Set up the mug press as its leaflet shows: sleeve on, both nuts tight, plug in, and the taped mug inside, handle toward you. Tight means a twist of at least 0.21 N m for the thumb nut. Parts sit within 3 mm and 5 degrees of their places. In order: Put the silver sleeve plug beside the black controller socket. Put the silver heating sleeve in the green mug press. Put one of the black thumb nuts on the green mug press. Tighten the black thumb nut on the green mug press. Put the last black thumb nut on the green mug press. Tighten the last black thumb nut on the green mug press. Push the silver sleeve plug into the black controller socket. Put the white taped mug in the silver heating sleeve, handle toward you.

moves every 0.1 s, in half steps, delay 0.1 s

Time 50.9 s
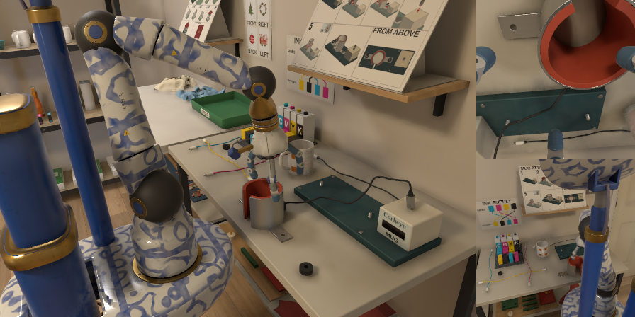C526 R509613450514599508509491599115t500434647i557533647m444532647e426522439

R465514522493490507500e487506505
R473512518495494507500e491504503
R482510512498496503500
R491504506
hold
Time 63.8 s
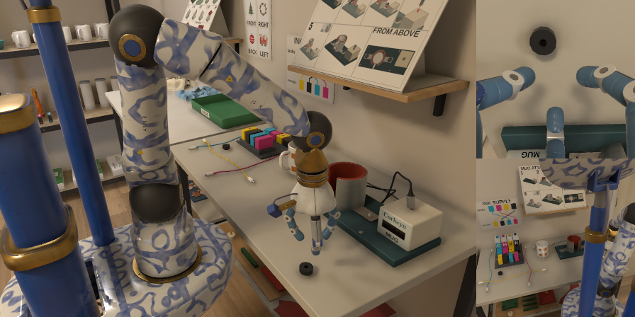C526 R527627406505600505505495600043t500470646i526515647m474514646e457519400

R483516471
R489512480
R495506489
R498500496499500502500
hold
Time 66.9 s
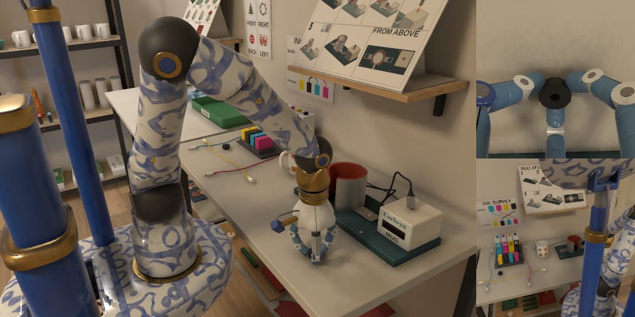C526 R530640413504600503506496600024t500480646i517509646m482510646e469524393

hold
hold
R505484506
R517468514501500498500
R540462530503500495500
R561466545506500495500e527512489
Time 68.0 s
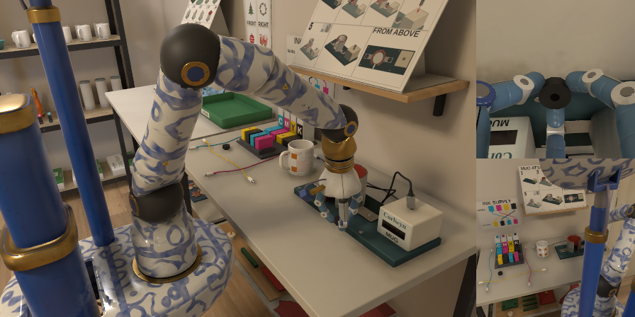C526 R549628428510599509505490599024t500480646i517509646m482510646e478527392

R554488538503500495500
R547496530
R543502522
R535504517
R529502515
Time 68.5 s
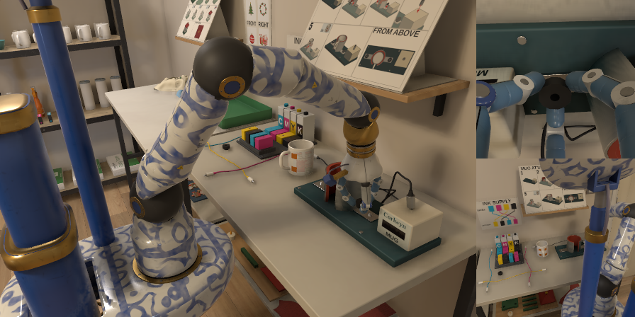C526 R564625438513598512505487599024t500480646i517509646m482510646e490533394

R524500514
R522502510
R514500507
R505500503
hold
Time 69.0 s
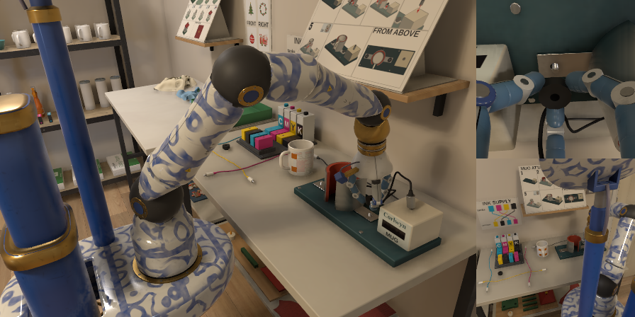C526 R570625441514598512505487599024t500480646i517509646m482510646e495536395

hold
R500510500
R497520501501500498500
R497524501
R498524499
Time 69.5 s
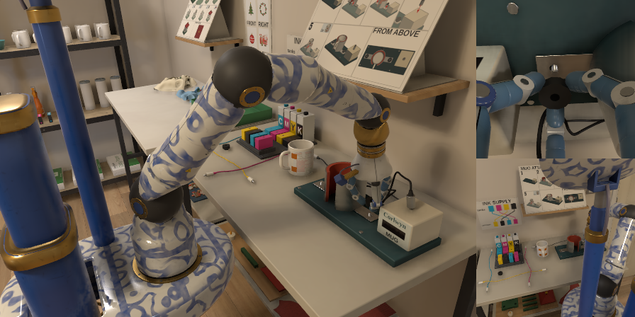C526 R569628442515598513505487599024t500480646i517509646m482510646e496536395

R500518500
R499510502
R499506502t500507497i490495495m510494496
Rt500506498i492496496m508495497
R500502500t500505498i493497497m507496497
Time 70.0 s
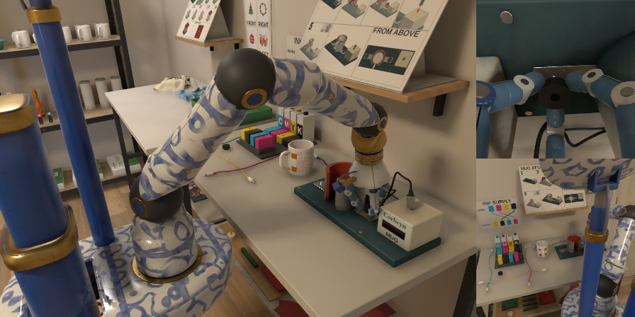C526 R569632442515598513505486599024t500480646i517509646m482510646e497537395

R498502499
R499502497
R502502497i493496497
R503502499
R503502502
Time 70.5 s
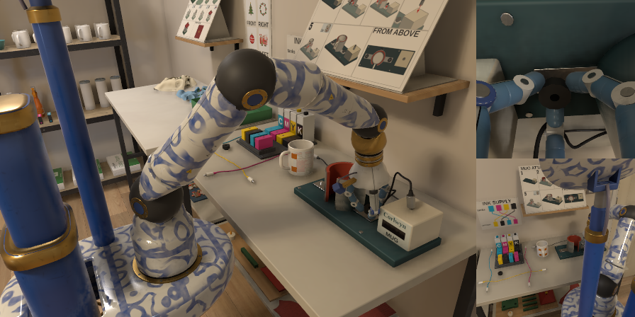C526 R569632441515598513505486599024t500480646i517510646m482510646e497537395

R501502503t500506498i492496497m508496497
Rt500507497i491495496m510495496
R497502501t500507497i490495495m511494495
R498502499
Rm512494495
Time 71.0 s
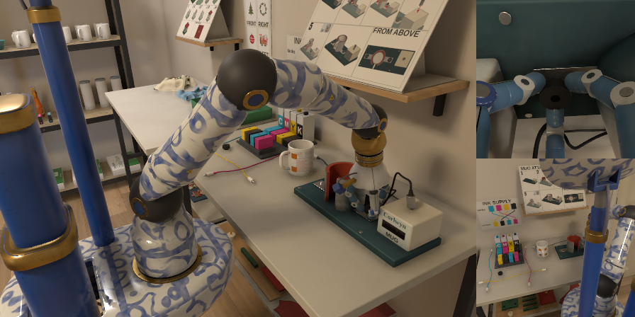C526 R570632442515598513505486599023t500481645i516509646m481510646e497537395

hold
R500502500
hold
hold
Ri492495496m511494495
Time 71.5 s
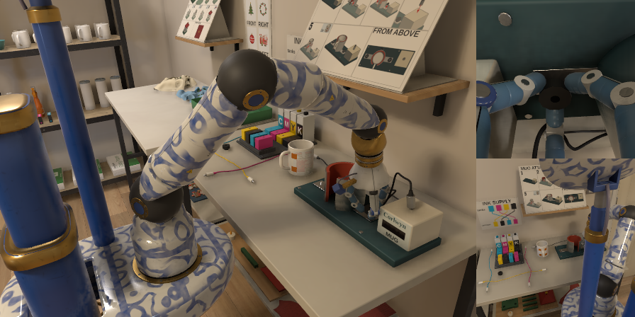C526 R569633442515598513505486599023t500481645i516509645m481510646e497537395

Rt500496500i501500499m502500498
Rt500477502i519511502m485510501
Rt500466501i531518501m473517500
Rt500465500i531518501m471517500
Rt500473498i525515498m481511499
R503498499t500480497i519515497
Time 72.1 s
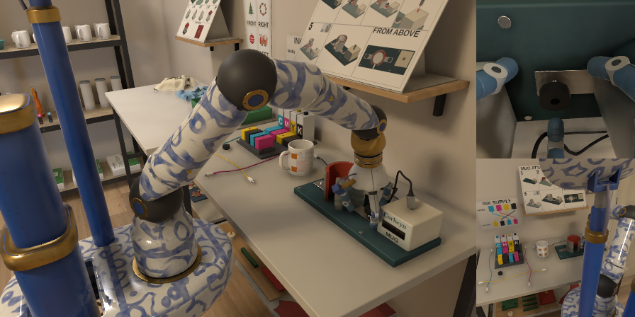C526 R569633442515598513505486599080t500451647i541519647m456525647e497537395

Rt500482498i517515497
Rt500481498i515516497
R507498497500500500500t500484498i509513498
Rt500483499i505512499
R505498496i503512500
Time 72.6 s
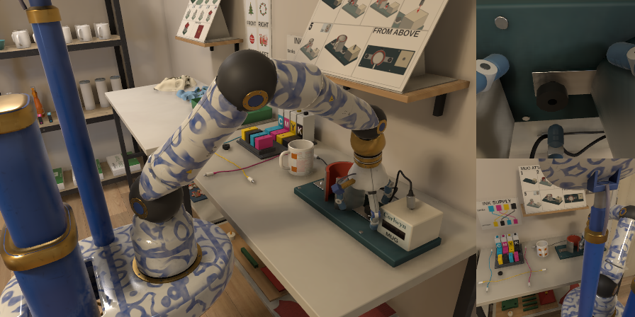C526 R569633442514598514504486599098t500446645i556524645m452528646e497538395

Rt500483499i501513500
R505500493t500483499i500513500
R503502492t500482499i498514500
R501502491i497514500
R501502491i496513500
R497502498t500508501i494510500
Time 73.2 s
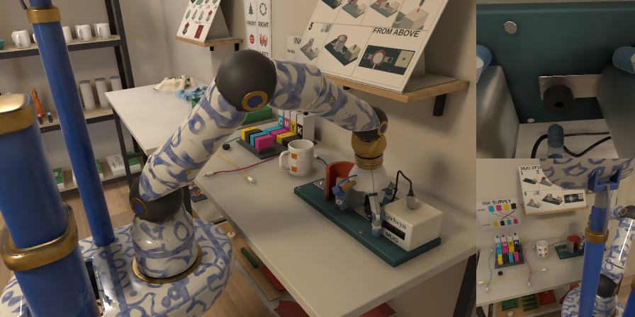C526 R569633440514598513504486599111t500429645i556532646m452528646e497537394

R497504498499500502500t500514501i493508500
R497504498t500517501i493506500e503504495
R497506498499502502500t500516501i492503500e503504495
R497506498498502503500t500512501i492502500
R497504498497500505500t500508501i493500501
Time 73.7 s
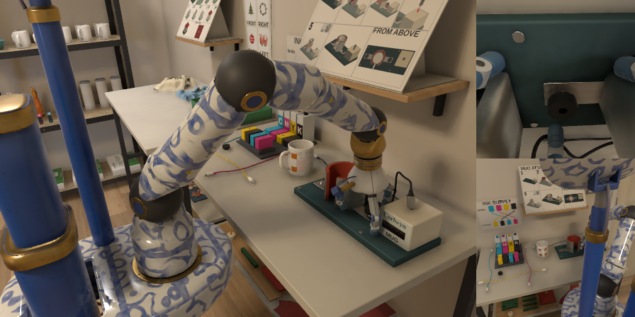C526 R567634439512599511504489599099t500444646i548538646m452528646e497537394

R497504498495500507500i496499501
R495502497495500507500i501494501
R495500497494500508500t500499500i504492500
R496498495493500510500i505492500
R498496496492500511500t500495500
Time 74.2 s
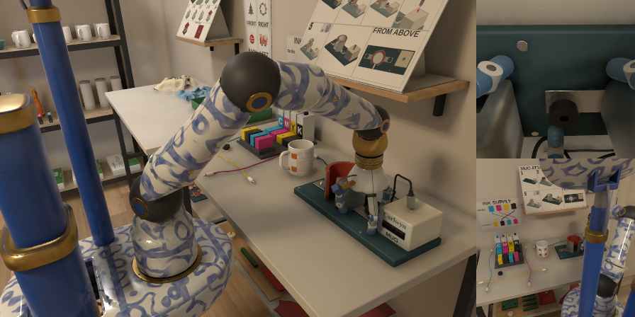C526 R566634438506600505504495600092t500449647i546532647m452528646e499538395

R496496495490500510500t500495500
R484498489
R471500482
R466500476
R466500476
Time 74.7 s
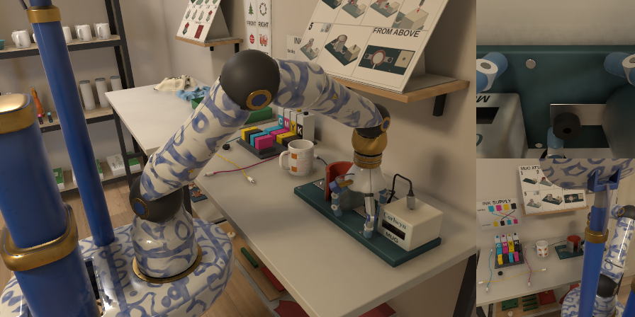C526 R562633434501600500504500600099t500444647i548528647m447530646e498538397

R449498489m507497501
R440498509m511497501
R468498539m512498502
R509500557m510504501
R536502540m502504500
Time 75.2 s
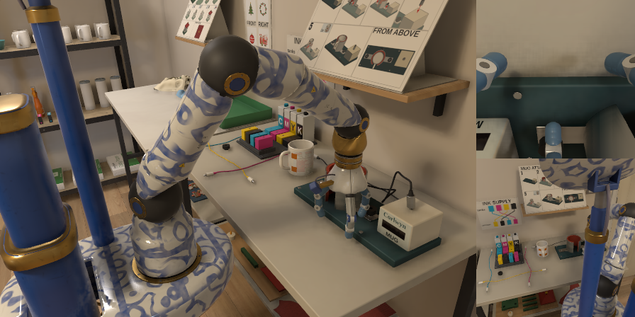C526 R552633436501600500505500600092t500444647i548528647m456523647e491532397

R542504512m495506500
R537500489m492504500
R526498479m491503500e513516485
R516500470m488498500
R505500465m489494500
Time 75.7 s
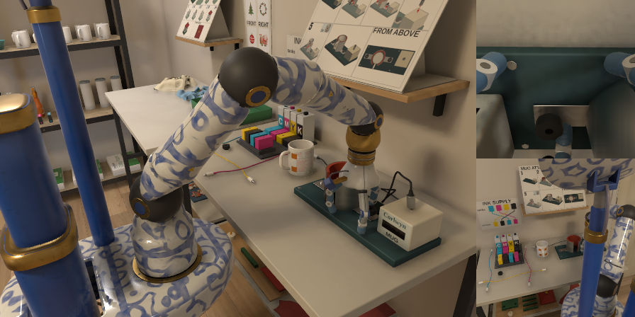C526 R560633438500600500503500600097t500444647i548528647m456538646e498537398

R490500466m494488500
R475500470m501486500
R452498489m507487501
R443498512m512491501
R471498538m513493501
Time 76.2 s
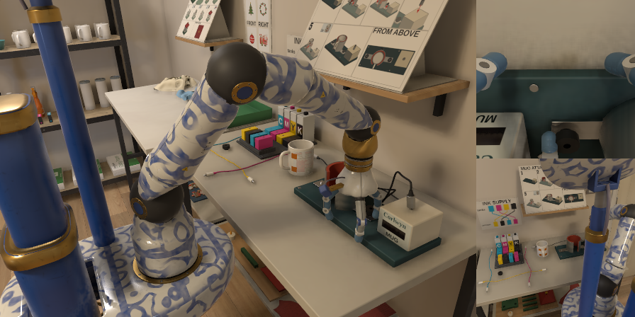C526 R555633432501600500505500600101t500444647i548528647m440524645e493534395

R508500555m511499501
R534502538m504502500
R541504514m496509501
R542506492m488512502
R534504480m481511502
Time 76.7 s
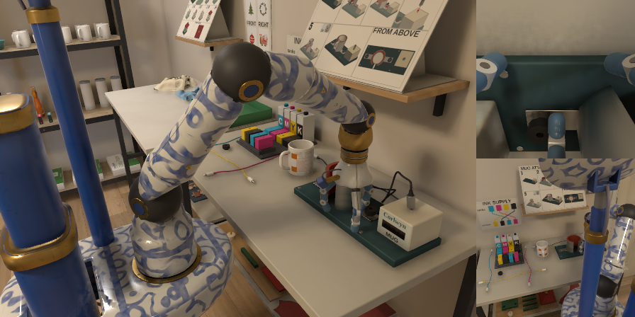C526 R557633440501600500504500600083t500444647i548528647m470522645e496535399

R521502470m478510501
R506502463m476503500
R492502463m483496500
R475500470m492490501
R455498488m501488501
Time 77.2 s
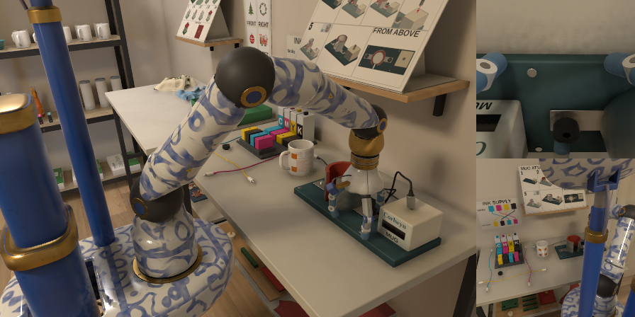C526 R560634433501600501504499600108t500444647i548528647m440541644e496537396

R443498509m508485502
R468498536m518487503e493492510
R504498554m522494503
R530502545m520504502
R538506522m509514502
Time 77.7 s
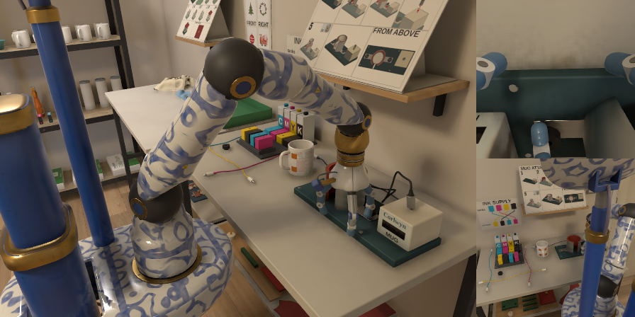C526 R554633438501600500507500600090t500444647i548528647m453507644e493533397

R537506499m497521503
R532508486m485523504
R522508479m474523504
R510508475m466525504
R497508473m459525502
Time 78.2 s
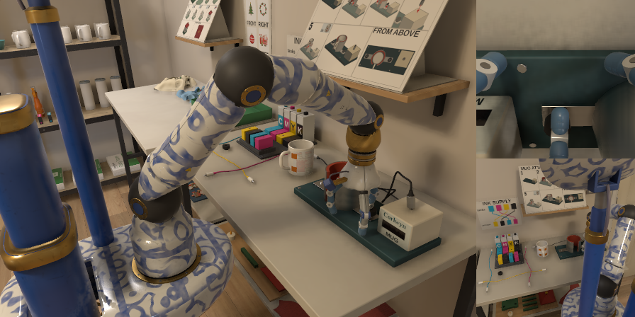C526 R560632436501600500504499600077t500444647i548528647m480519642e497537397

R488508475m455524500
R494510484m454521496
Rm458519494
Rm464517492
Rm482510493
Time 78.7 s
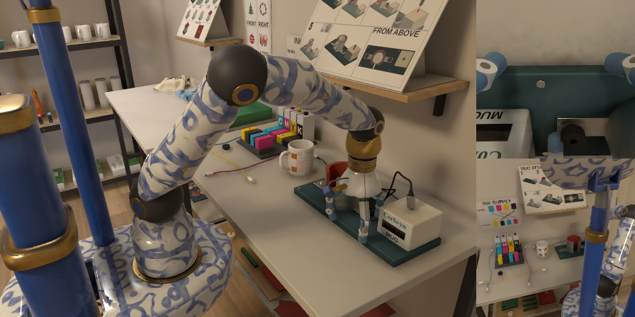C526 R558634431501600501505499600113t500444647i548528647m430542642e494535395

Rm508493503
Rm522486506
R498500499m525485506
R498498499m518490503
Rm517492502
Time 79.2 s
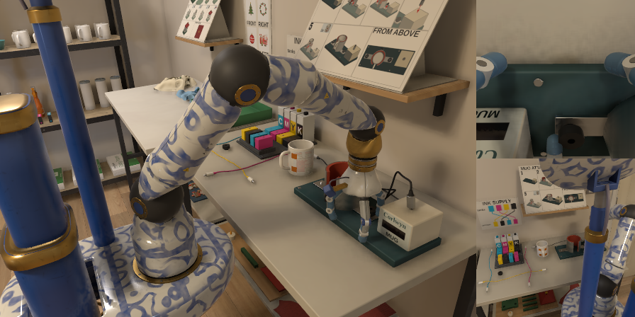C526 R558633431501600500505500600104t500444647i548528647m440533645e494535395

Rm515494501
Rm514496501
Rm511498500
Rm508500500
R497500501m506501500
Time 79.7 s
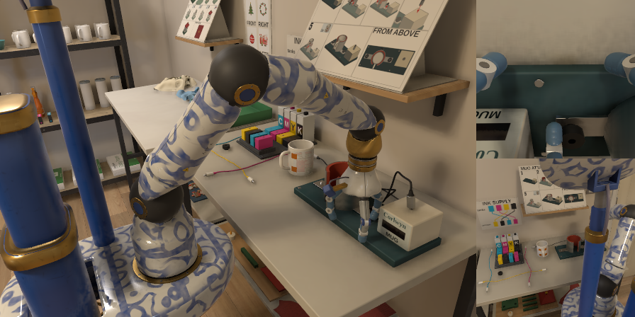C526 R558633431500600500505500600093t500444647i548528647m454525647e494535395

R479500505m504502500
R452500513m503503500
R463500533m502504500
R501500552m497503500
R531500543m494501500
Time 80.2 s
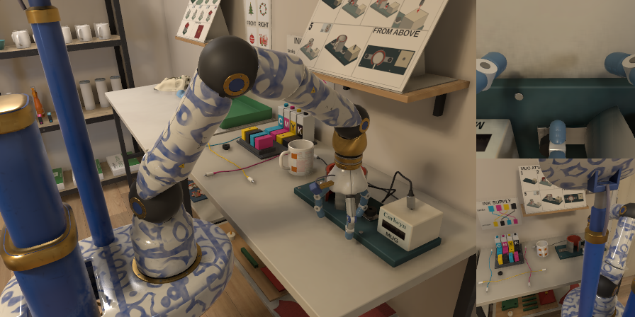C526 R552633435501600500505500600092t500444647i548528647m458527646e490532397

R539500517m494501500
R536500493m495500500
R531500480m493500500
R519500472m492499500
R508500464m491495500e496504481
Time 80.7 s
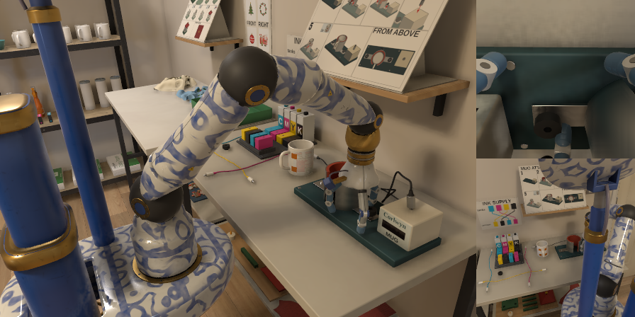C526 R560633438500600500503500600097t500444647i548528647m456536646e498537398

R492500463m495491501
R478500465m501488501
R459500481m507486501
R443498502m511487501
R458498529m513490501
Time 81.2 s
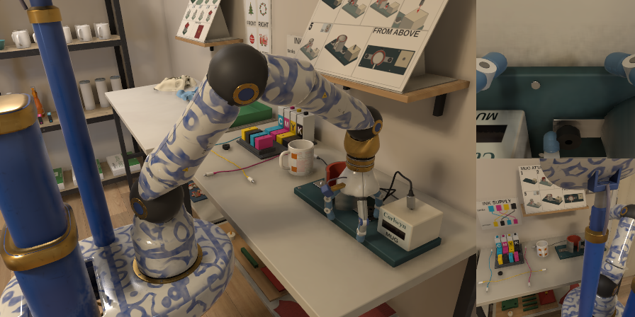C526 R556634431501600500505500600102t500444647i548528647m441526645e494535395

R495500553m512497501
R528502544m504504501
R541504519m496507501
R539504496m489511501
R534504480m483509501
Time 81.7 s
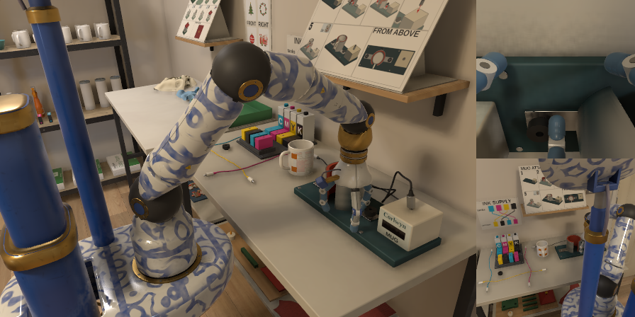C526 R557633440501600500504500600087t500444647i548528647m466524646e495535399

R522502472m482507500
R511500464m481503500
R495500462m487496499
R480500466m495491500
R459500481m502489501
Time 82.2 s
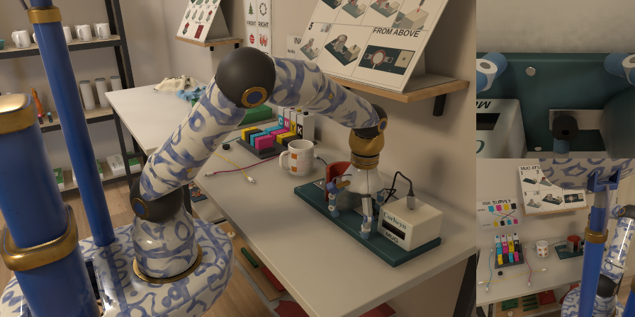C526 R559633433501600500504500600108t500444647i548528647m438540644e495536396

R442498499m508485502e462474498
R459498527m516488502
R495498553m520493502
R526502547m515501501
R540502523m505508501
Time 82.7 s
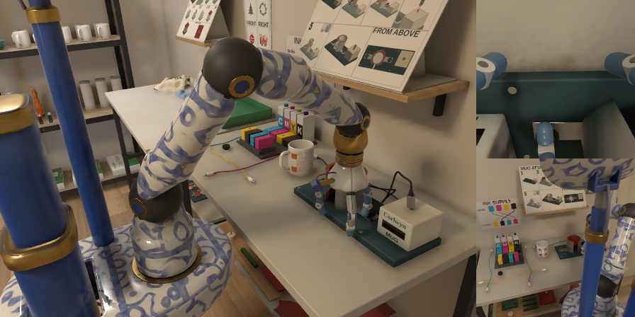C526 R553633438501600500506500600090t500444647i548528647m455514645e492533397

R541504497m496511502
R534506482m486512502
R524506473m478510503
R514504466m470507503
R501504464m464503502
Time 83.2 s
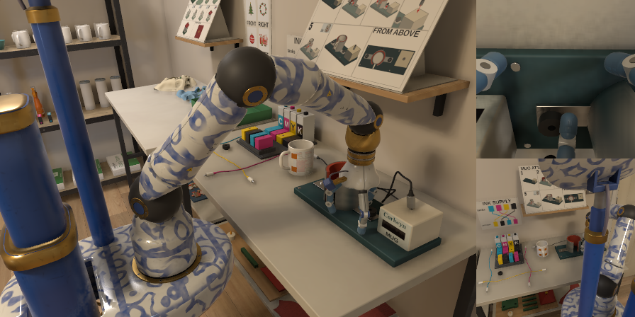C526 R560633437501600501503499600085t500444647i548528647m477532644e497537397

R489504463m460499501
R472504473m459494499
R455504491m460490498
R472504519m464488497
R505502545m473493496
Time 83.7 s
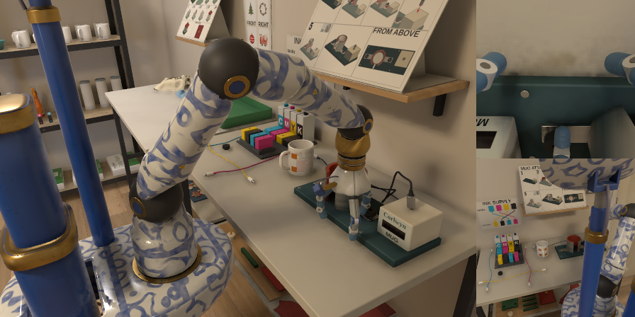C526 R551633434501600500503499600100t500444647i548528647m446529646e490532396

R535502541m480499496
R547504520m477504496
R548506497m471509496e535528492
R540504477m472506495
R519500469m494501498
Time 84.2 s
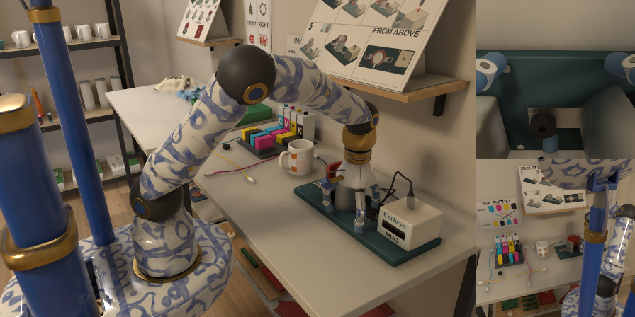C526 R560634439500600500503500600108t500444647i548528647m432527644e497536398

R502498472m516499503
R492500473m521497504
R481500472m519498503
R461500485
R445500506m508500501
